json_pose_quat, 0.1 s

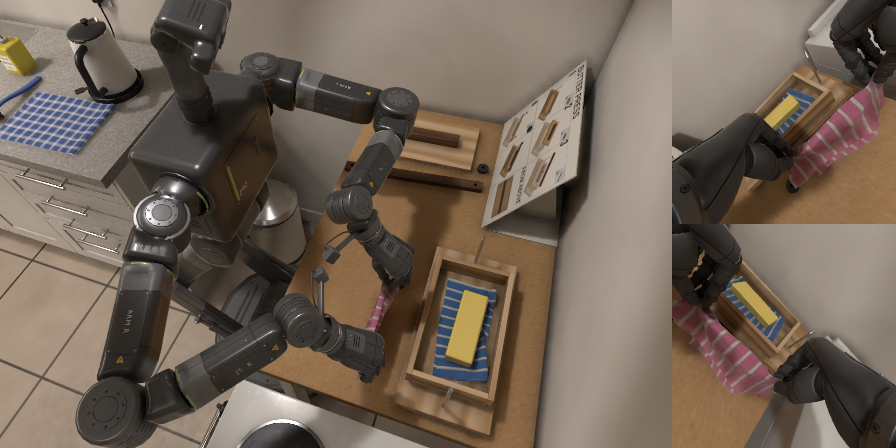R 425 -277 138, 0 0 -100, 98 20 0, 0, tips 15 37 125, 22 52 126, 3 53 127, -13 47 122, -28 49 109. L 429 -99 138, 0 0 -100, -98 21 0, 0, tips 14 -39 124, 20 -52 126, 4 -50 125, -13 -47 121, -28 -49 109. Base. Camera 533 -576 1045, -24 53 -81, 94 33 -6
{"right": {"position": [0.425, -0.277, 0.138], "rotation": [0.001, 0.631, 0.776, 0.000], "gripper": 0.000, "thumb": [0.015, 0.037, 0.125], "index": [0.022, 0.052, 0.126], "middle": [0.003, 0.053, 0.127], "ring": [-0.013, 0.047, 0.122], "little": [-0.028, 0.049, 0.109]}, "left": {"position": [0.429, -0.099, 0.138], "rotation": [0.001, -0.627, 0.779, -0.001], "gripper": 0.000, "thumb": [0.014, -0.039, 0.124], "index": [0.020, -0.052, 0.126], "middle": [0.004, -0.050, 0.125], "ring": [-0.013, -0.047, 0.121], "little": [-0.028, -0.049, 0.109]}, "base": [0.000, 0.000, 0.000]}

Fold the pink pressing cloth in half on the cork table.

{"right": {"position": [0.424, -0.276, 0.164], "rotation": [0.000, 0.631, 0.776, 0.000], "thumb": [0.017, 0.057, 0.118], "index": [0.020, 0.039, 0.121], "middle": [0.004, 0.046, 0.123], "ring": [-0.013, 0.048, 0.122]}, "left": {"position": [0.428, -0.100, 0.165], "rotation": [0.000, -0.627, 0.779, 0.000], "thumb": [0.017, -0.056, 0.118], "index": [0.020, -0.042, 0.122], "middle": [0.005, -0.046, 0.123]}}
